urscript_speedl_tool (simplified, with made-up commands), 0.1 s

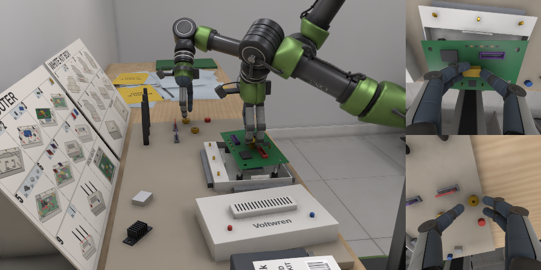R -60 374 1131, 1 100 4, 7 -4 100, 33, tips 0 -25 145, 12 24 147, -12 24 146. L 108 339 822, 1 100 -1, -9 2 100, 22, tips 0 20 144, 12 -14 145, -12 -25 146. Base. Camera 435, -1 38 93, 100 1 0

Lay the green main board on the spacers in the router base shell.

right: speedl(in_tool([0.000, 0.000, 0.000, 0.00, 0.00, 0.00]), a=5)
right: rq_move(189)
right: set_thumb([0.000, 0.000, 0.000])
right: set_index([0.000, 0.000, 0.000])
right: set_middle([0.000, 0.000, 0.000])
left: speedl(in_tool([0.003, 0.000, 0.004, 0.00, 0.00, 0.00]), a=5)
left: rq_move(241)
left: set_thumb([0.000, 0.000, 0.000])
left: set_index([0.000, 0.000, 0.000])
left: set_middle([0.000, 0.000, 0.000])
set_base([0.000, 0.000, 0.00])
